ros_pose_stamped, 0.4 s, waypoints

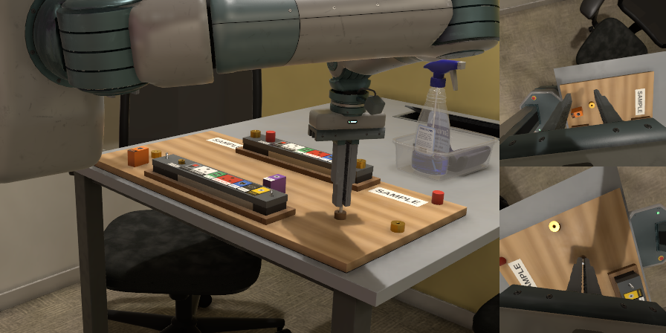R 572 -153 56, -1 0 -100, -92 40 1, 5. L 451 460 165, 0 0 -100, 99 11 0, 56. Camera -299 -988 497, 59 75 -30, 79 -61 2
right_pose: {position: {x: 0.5716, y: -0.1534, z: 0.0561}, orientation: {x: 0.548, y: -0.837, z: -0.002, w: 0.003}}
right_gripper: {position: 0.0051}
left_pose: {position: {x: 0.4507, y: 0.4599, z: 0.1649}, orientation: {x: -0.666, y: -0.746, z: 0.000, w: 0.001}}
left_gripper: {position: 0.0556}

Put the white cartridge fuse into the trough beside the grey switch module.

right_pose: {position: {x: 0.5629, y: -0.1318, z: 0.0886}, orientation: {x: 0.559, y: -0.829, z: -0.003, w: 0.002}}
right_gripper: {position: 0.0059}
left_pose: {position: {x: 0.4507, y: 0.4599, z: 0.1649}, orientation: {x: -0.666, y: -0.746, z: -0.001, w: 0.002}}
